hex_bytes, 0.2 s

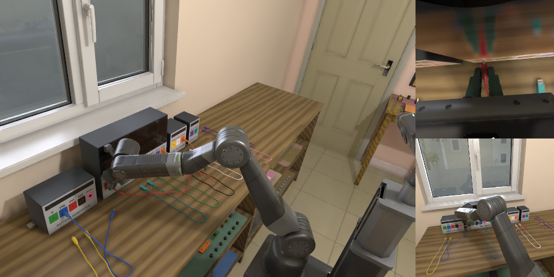R -287 780 865, -35 91 23, 56 0 83, 10. Base. Camera 851, 6 52 85, 99 -11 0

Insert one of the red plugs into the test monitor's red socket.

83F805818800800800FF0800800800
